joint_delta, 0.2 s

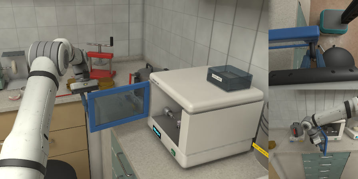R joints -69 49 64 -12 89 153, 321 543 178, 6 -41 -91, -99 -14 0, 12. Torso joints 565. Camera 158 -418 703, 33 85 -41, 93 -36 1

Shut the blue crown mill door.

R503474549488472476488
